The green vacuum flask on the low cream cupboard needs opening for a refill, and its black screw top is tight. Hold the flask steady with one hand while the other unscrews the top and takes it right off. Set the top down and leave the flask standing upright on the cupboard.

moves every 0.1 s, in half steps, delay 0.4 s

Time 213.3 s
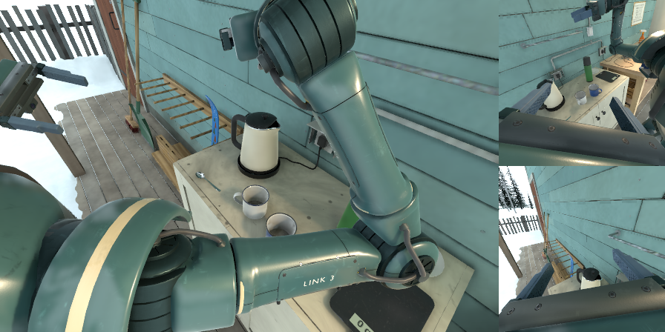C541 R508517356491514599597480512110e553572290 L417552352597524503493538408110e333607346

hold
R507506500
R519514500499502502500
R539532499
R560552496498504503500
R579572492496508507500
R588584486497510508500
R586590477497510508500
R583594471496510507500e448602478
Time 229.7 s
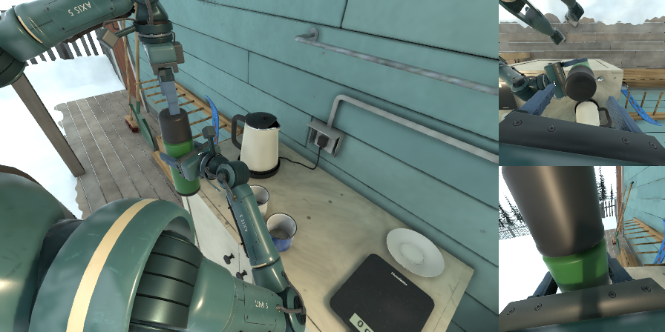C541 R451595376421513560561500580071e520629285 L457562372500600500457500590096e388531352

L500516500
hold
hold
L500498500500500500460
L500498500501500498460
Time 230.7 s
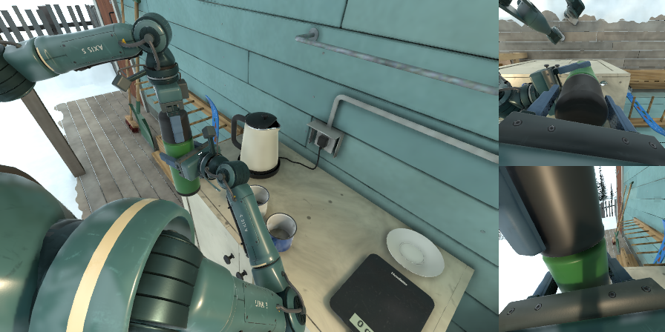C541 R451595376421513560561500580071e520629285 L456579371500600500457500590078e384539358

L500500500500500500490
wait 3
L500500500500492500500
L500500500500480500500
L500500500500460500500
R502500504501506498500 L500500500500438500500
R502500504 L500500500500416500500
L500500500500400500500e497482493
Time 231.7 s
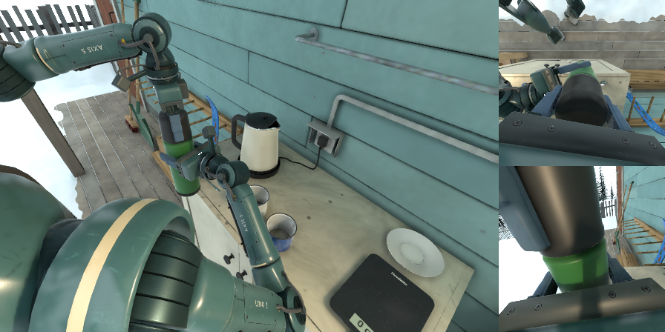C541 R451595376421513559560500580071e520629285 L456579371500600500456500590073e384539358

L500498500498392499500
L501498498498392499500
L501500498498392499500
L500498500498394499500
L500498500498394499500
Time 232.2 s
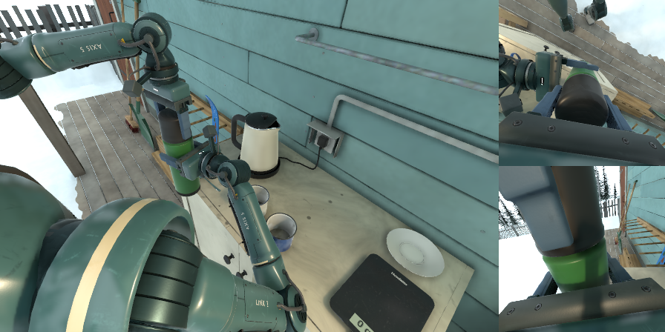C541 R451595376419513558558500581071e520629286 L456579371500600501420500560073e384537357

L498498499498394499500e499480490
R500498500503500502500 L501498498498394499500
L501498498499394497500
L501498498498394496500
L498498499498394496500
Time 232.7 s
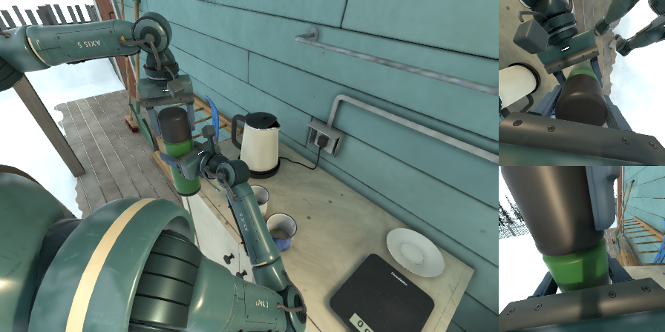C541 R451595376421514560560500580071e520629286 L456579371499600501406500466073e384533355

L501498498498394496500
L501498498499394497500e500476486
L501498498499394497500
L501498498499394497500
R500498500 L501498498499394497500
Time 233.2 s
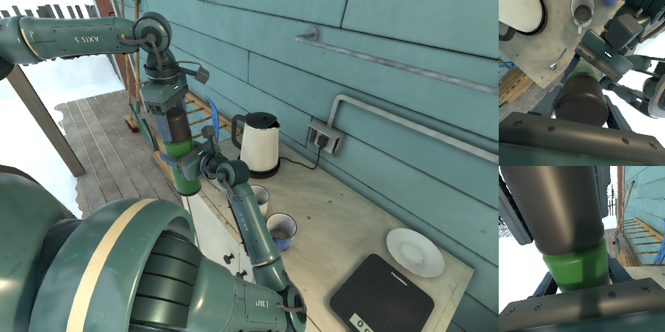C541 R451595376421514560560499580071e520629286 L456579371499600501485501401073e384528352

L501498498499394497500
L501498498499394497500
L501498498501394498500e504474479
L501500498501394498500
L501500498501396498500
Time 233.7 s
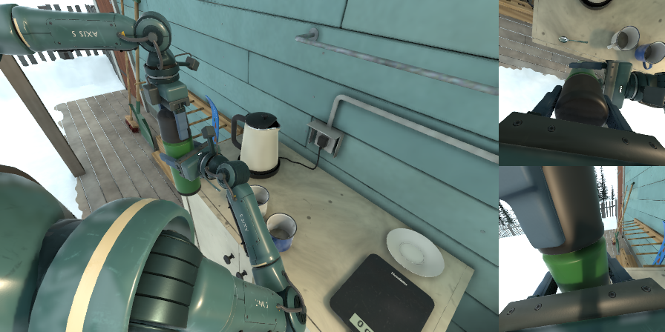C541 R451595376421513560560498580071e520629285 L456579371499600500574501433073e385523349

L500500500501394498500
L500498500501394498500
L501498498501396498500
L501498498501394498500
L503500499501404498500e507490486
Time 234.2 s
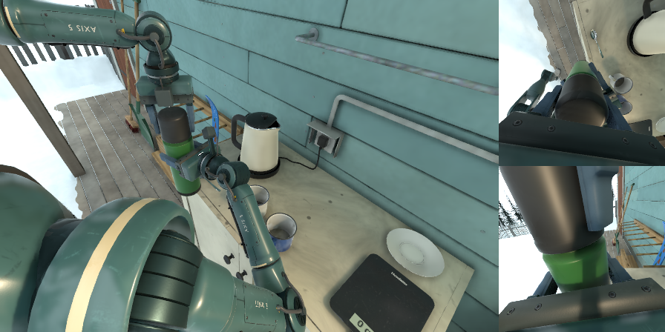C541 R451595376421512560560498580071e520629285 L456579371499600500597501523073e387517344

L502500501500418500500
L500498500500444500500
L500498500500474500500
hold
hold
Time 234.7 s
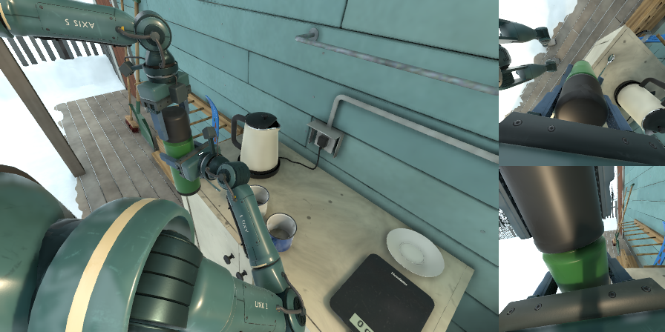C541 R451595376421512560560499580071e520629285 L456579371500600500537500593073e389513339

L500500500500500500515
hold
hold
L500500500
L500500500500504500500
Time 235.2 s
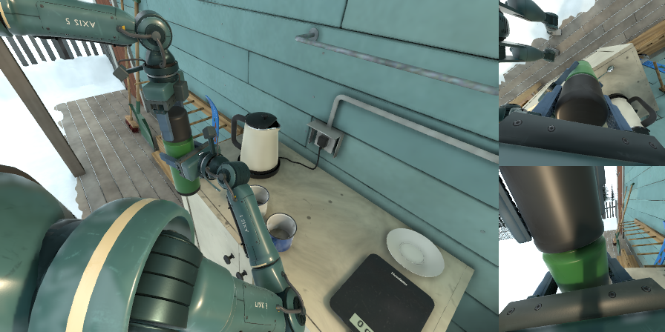C541 R451595376421512560560500580071e520629285 L456579371500600500513500599073e390512338

L500498500500522500500
L500498500502544501500
L500496500502568501500
L498496499502584501500
R500498500498500499500 L497496501503592502500
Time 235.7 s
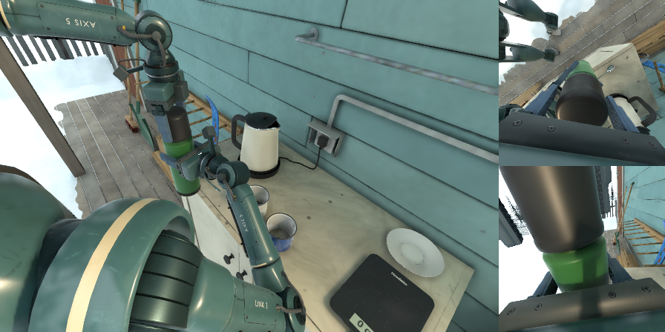C541 R451595376421513560560499580071e520629285 L456579371500600500514500599088e390512338

L497496501507596507500
L501498503515592510500
L501498506522588510500
L499496504528584509500
L501494506531578504500
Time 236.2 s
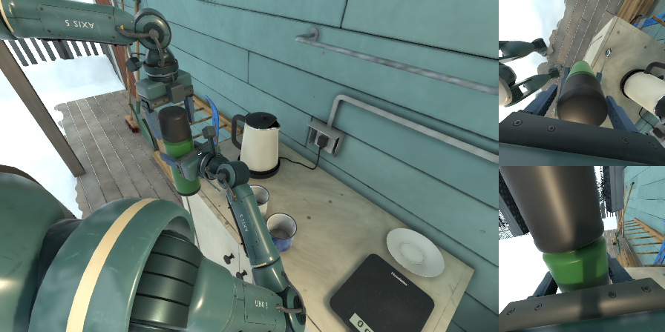C541 R451595376421513560560500580071e520629285 L456578371499600501563500577088e388515342

L504494505532576499500
L505494503532572495500e450478496
L505494503531568489500
L506494502530564486500
L506494502527554484500
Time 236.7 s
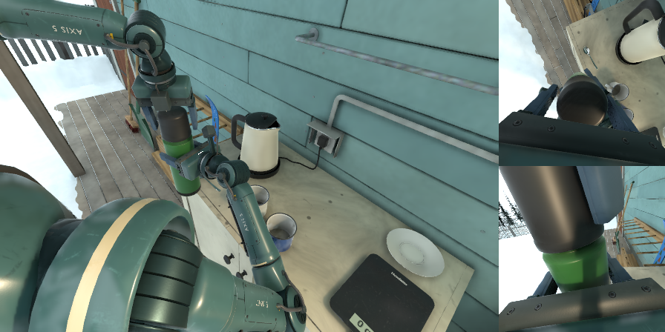C541 R451595376421513560560500580071e520629286 L456577373500597523600500499088e384513341

L504494501525542483500
L501494498521524483500
L501496498516508487500
L500498500507500493500
hold
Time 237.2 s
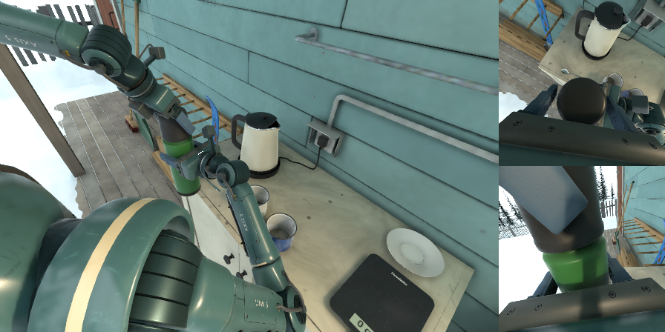C541 R451595376421513560560500580071e520629285 L458575373530586541581500441088e369510342

hold
hold
L500500500500500500460
L500500500500500500460
L500500500500500500460
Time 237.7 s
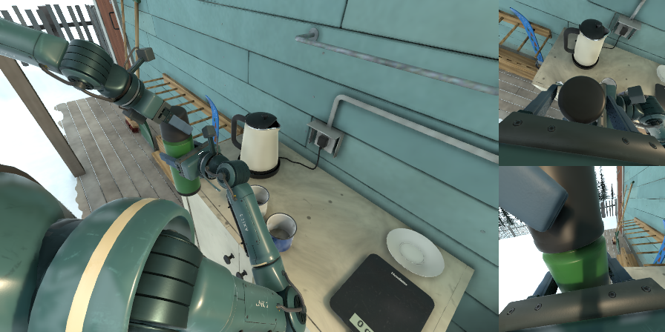C541 R451595376421513560560500580071e520629285 L458575373543577547574500433088e364509341

L501500498500500500460
L501500498500500500490
L501500498500500500490
L501500498501500498490
hold
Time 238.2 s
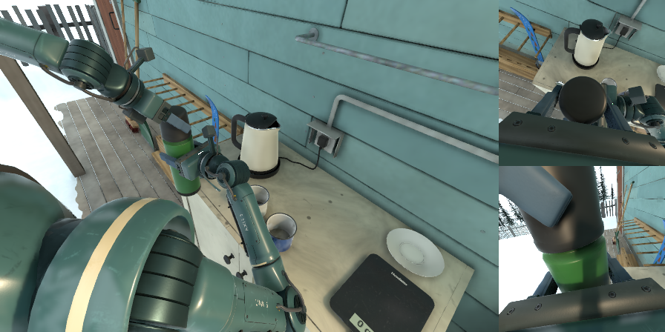C541 R451595376421513560560500580071e520629285 L458575374542577547574500433073e364509341

L500500500500496500500
L500500500500486500500
L499500502500472500500
L497500501498456499500e549476465
L496500502499444497500
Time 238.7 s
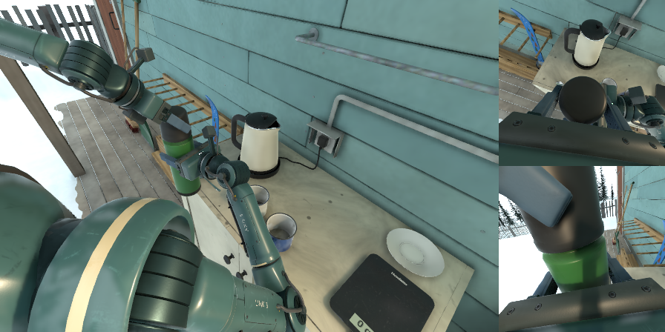C541 R451595376421513560560499580071e520629285 L458575373542577548574501433073e364509341

L494500501501436498500
L494500501499434497500
L496500499498440499500
L496500499498446499500
L497500498501458498500
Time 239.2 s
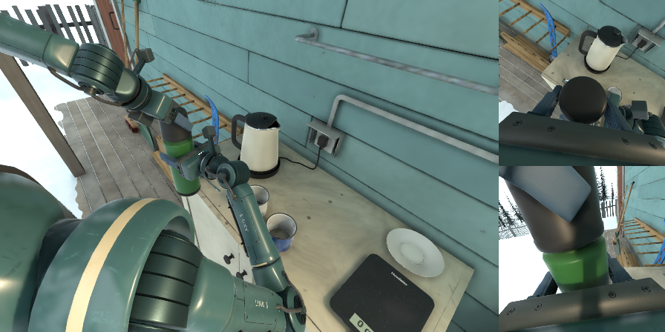C541 R451595376421513560560500580071e520629285 L457575374526577558591501458073e374504334

L497498498501472498500e527510499
L498492499498486499500
L500490500e496506514
L501492498e493504510
hold
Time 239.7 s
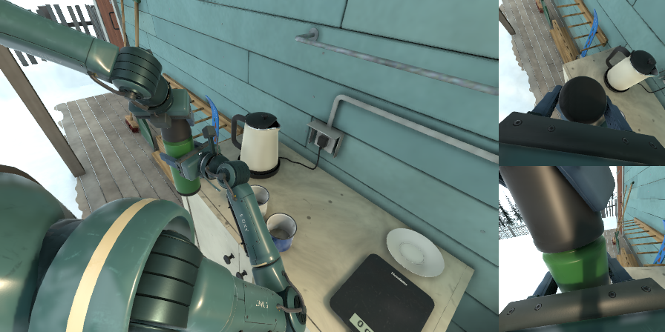C541 R451595376421513560560500580071e520629285 L456574374494577564600500509073e390504328

hold
L500496500
L500482500
L498464499
L499442497
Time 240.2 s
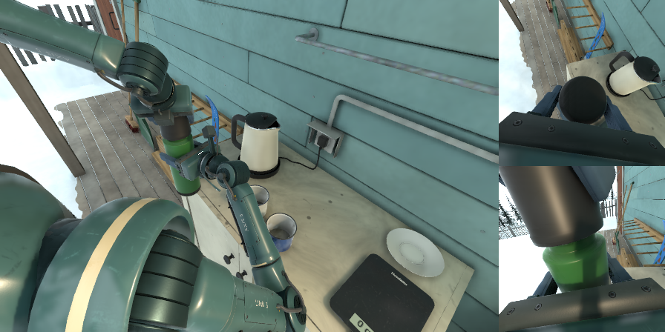C541 R451595376421513560560500580071e520629285 L456573374490577563599500515073e391506329

R506500499500502500500 L500432500500502500500
R543498500500510500500 L500446500500508500500
R585494498500518500500 L499472504502514501500
R613488495500524500500e528484439 L502496508502520501500
R621486493500528500500 L502516511500524500500
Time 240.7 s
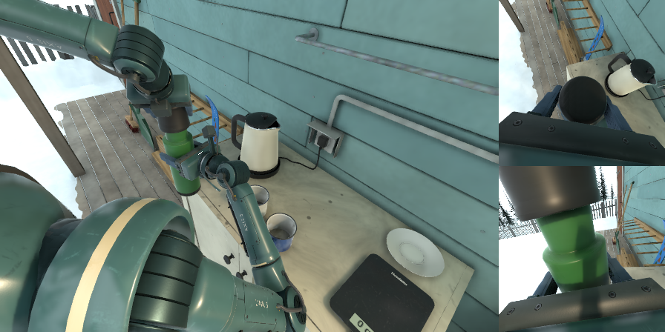C541 R451595376421513560560500580071e520629285 L456566374490577563599500515073e389504328

R626486489500532500500 L501532517500528500500
R626486486500534500500 L501542520500530500500
R627484485500536500500 L505550522500530500500
R630484484500536500500 L505558525500530500500
R630488480500536500500 L504566527500532500500
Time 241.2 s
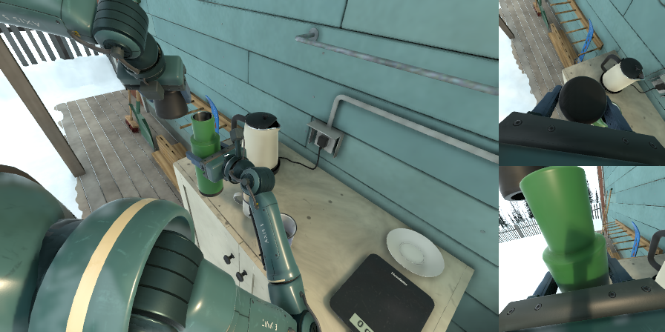C541 R473593375432513572573500568071e526625273 L456560376499577564600500501073e384503330

R628490479500538500500 L506568528500532500500
R630494477500538500500 L508574532500532500500
R632496476501540498500 L510582535501534498500e490542541
R631502475500540500500 L511588538501532498500e494548542
R630506473500540500500 L513590542500532500500e498558544
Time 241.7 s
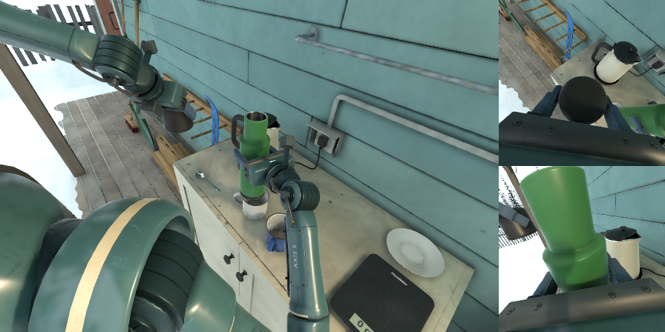C541 R507590371458513590591500542071e526622258 L457574382517577561596501472073e377508339

R631512471500540500500 L518596545500532500500e504568545
R628518471500540500500 L520602549500530500500e509578544
R618528472500538500500 L524604551500528500500e516584541
R610538471500534500500 L527602554501526498500e523588534
R598550473500532500500 L531600558501522498500e532598528
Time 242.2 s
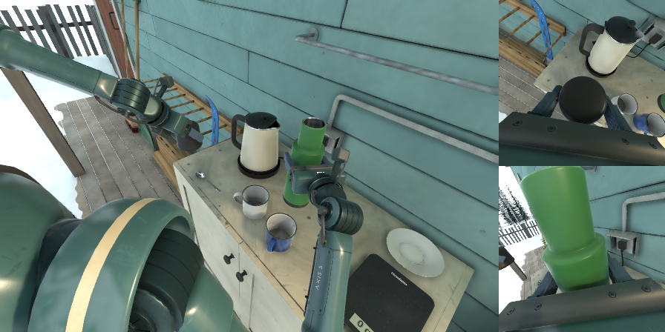C541 R541589365492513599600500508071e523623251 L460597392535577553583500445073e375521350

R586558477500528500500 L537596560500516500500e530620524
R569568483500520500500 L541590562500508500500e537628512
R555574486500514500500 L540584559
R536572488500508500500 L538566551
R520560494 L532550542
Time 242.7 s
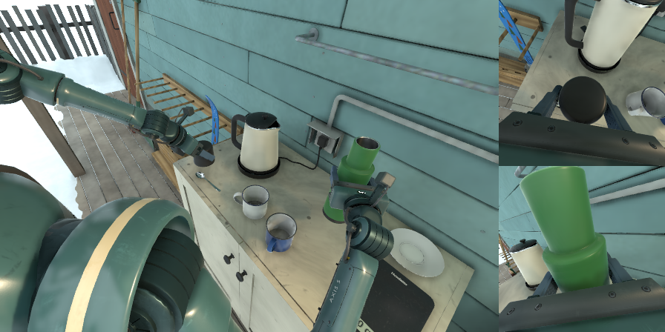C541 R572598357524513596597500475071e519625250 L467625405548577542566500425073e380545361

R509540497 L518536524
R501520498 L505526508
R498508499 L500516500
L500510500
R500502500
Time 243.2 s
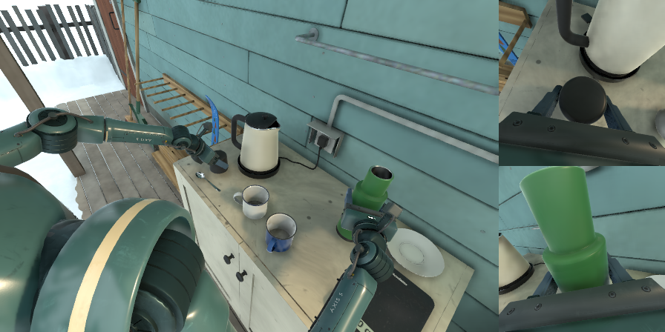C541 R585617354535513593594500465071e515629251 L477645420549577540563500422073e392575359

hold
L500500500
hold
hold
L500504500
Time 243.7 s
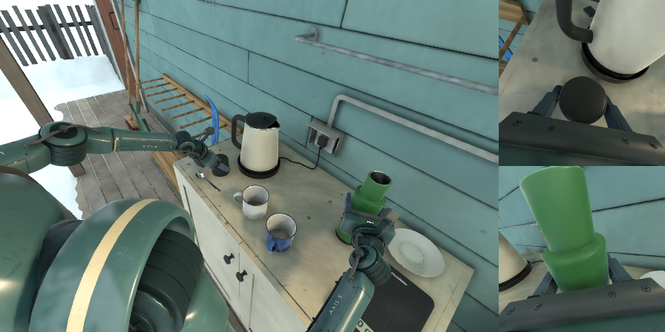C541 R586619354535513593593500464071e514629251 L478650421549577540563500423073e395580357

L500510500
R500500500 L500500500
hold
hold
hold
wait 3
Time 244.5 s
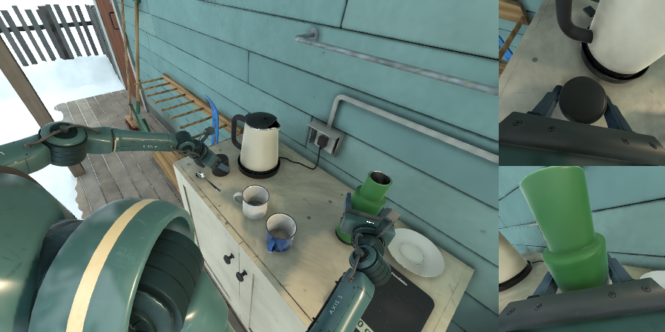C541 R586619354535513593594500465071e514629251 L478650421549577540563500423073e395580357

hold
hold
hold
R500500500500500500538 L500500500500500500515
hold
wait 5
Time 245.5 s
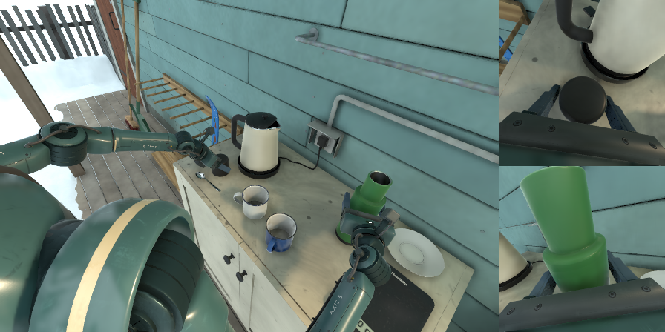C541 R586619354535513593594500465085e514629251 L478650421549577540563500423085e395580357

hold
R499500497 L500498500
R493496481 L491482492
R485492461 L479462481
R475486436 L464440472
R470482418 L455426463
R467476412 L452416459
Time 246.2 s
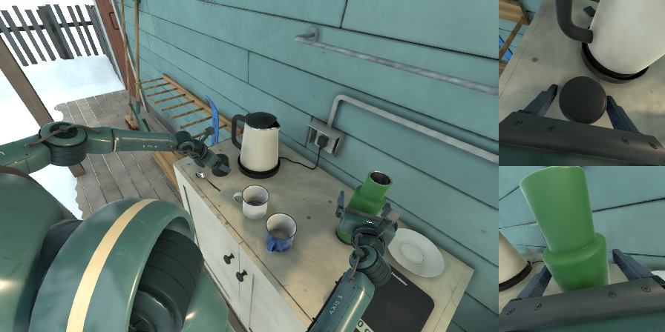C541 R586619354535513593594500465109e514629251 L478650421549577540563500423088e395579357

R467474414 L457416460
R474476430 L465432470
R482482450 L474448478
R490490475 L486472488
hold
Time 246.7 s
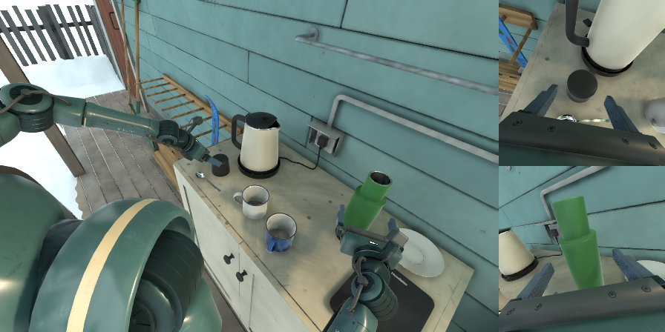C541 R580616339535513593593500465109e505628237 L470636414549577541564500423088e380557363

hold
hold
hold
hold
hold
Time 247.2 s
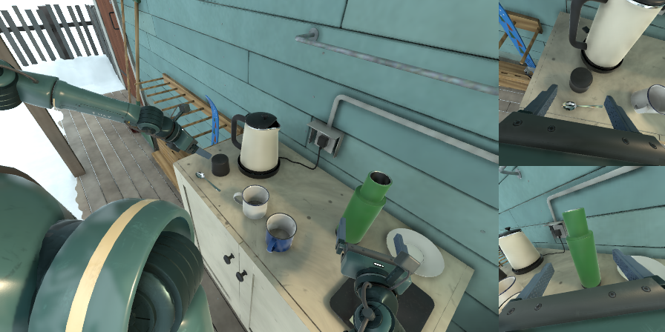C541 R575612325535513593594500465109e498625230 L463622408549577540564500423088e372546362

hold
hold
hold
hold
hold
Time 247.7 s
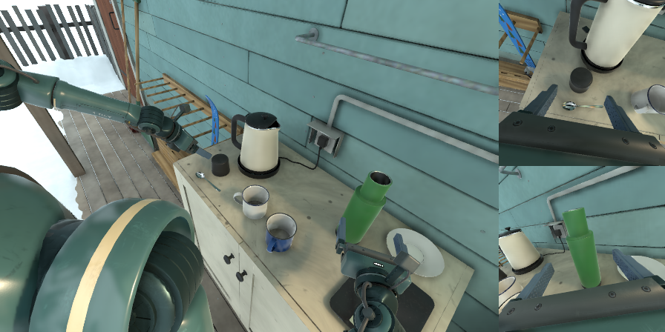C541 R575612325535513593594500465109e498626230 L463622408549577540564500423088e373546362

hold
hold
